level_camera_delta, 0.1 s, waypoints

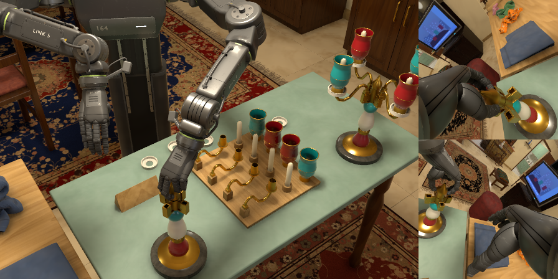R -251 722 818, 0 100 0, 9 0 -100, 81, tips 13 -10 103, 18 89 104, 3 90 105, -11 90 102, -24 88 86. L -87 816 736, 1 100 1, 57 -1 82, 27, tips 13 -21 104, 21 -61 105, 5 -60 105, -8 -34 53, -17 -33 47. Base. Camera 1090, 0 67 74, 100 1 0

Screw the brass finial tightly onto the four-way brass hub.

R499500499500500500500 L499500500499442501502t500500500i500499500m500500500r499500502l500500502 B500500499
